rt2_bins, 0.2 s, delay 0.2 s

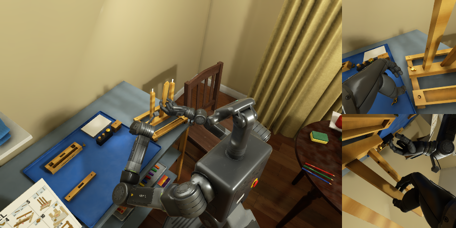R 551 -155 199, 97 -9 23, 9 100 -1, 24, tips 14 27 124, 24 66 125, 6 66 125, -10 43 56, -22 42 50. L 546 13 72, 7 -42 -91, -99 -16 0, 32, tips 15 -23 125, 24 -70 126, 7 -70 126, -10 -41 66, -21 -39 60. Base. Camera -148 577 1137, 46 -53 -72, -70 -71 7

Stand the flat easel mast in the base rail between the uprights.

0 133 128 127 128 137 127 231 128 128 128 128 128 128 128 128 128 128 128 128 128 128 128 128 128 128 128 128 128 170 128 128 128 128 128 128 128 128 128 128 128 128 128 128 128 128 128 128
